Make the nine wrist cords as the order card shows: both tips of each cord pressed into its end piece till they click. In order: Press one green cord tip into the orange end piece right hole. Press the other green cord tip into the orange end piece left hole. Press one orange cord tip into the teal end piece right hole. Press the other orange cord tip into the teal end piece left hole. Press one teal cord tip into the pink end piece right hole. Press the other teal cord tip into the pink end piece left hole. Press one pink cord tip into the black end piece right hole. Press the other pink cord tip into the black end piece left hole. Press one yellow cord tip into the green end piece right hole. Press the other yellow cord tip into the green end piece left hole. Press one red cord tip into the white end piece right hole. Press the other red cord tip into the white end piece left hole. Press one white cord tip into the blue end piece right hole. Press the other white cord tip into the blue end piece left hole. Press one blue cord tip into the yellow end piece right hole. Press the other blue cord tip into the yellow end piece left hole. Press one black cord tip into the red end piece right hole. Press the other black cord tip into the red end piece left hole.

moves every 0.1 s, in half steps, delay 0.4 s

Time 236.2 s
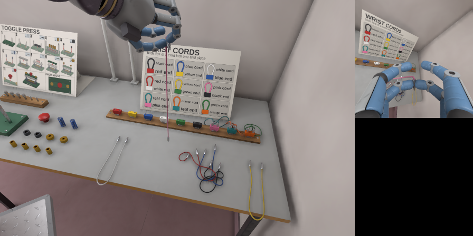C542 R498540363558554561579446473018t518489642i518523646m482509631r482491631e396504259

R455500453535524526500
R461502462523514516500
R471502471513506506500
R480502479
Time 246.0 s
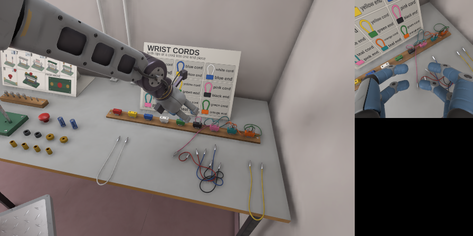C542 R510610379536585538574499432036t518482631i518535635m482518631r482483631e432508296

R482510481472500527500i500497500
R490508488483500517500i500497500
R495506493491500508500i500497500
Ri500497500
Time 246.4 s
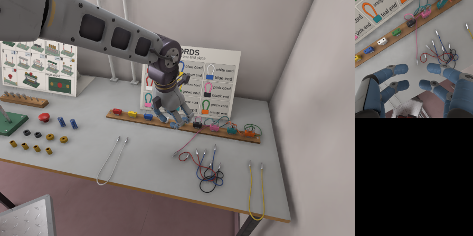C542 R503612371510599511574499433033t518482631i518532631m482518631r482483631e437511302

R500502500i500497500
Ri500497500
Ri500497500
Ri500497500
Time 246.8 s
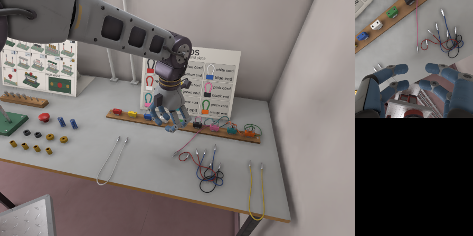C542 R499613368497600497574500433030t518482631i518529631m482518631r482483631e442514306

Ri500496500
hold
Ri500497500
R502508502i500497500
R507520505i500497500
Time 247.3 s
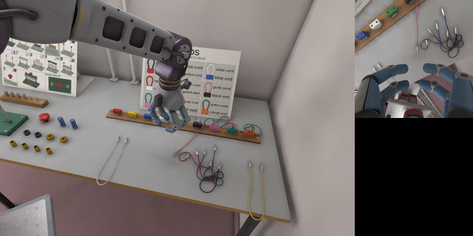C542 R499613368497600496574500433026t518482631i518524631m482518631r482483631e442514306

R514544510502496500500i500497500
R523572514504494497500i500497500
R529592517503494495500
R532598521503496495500
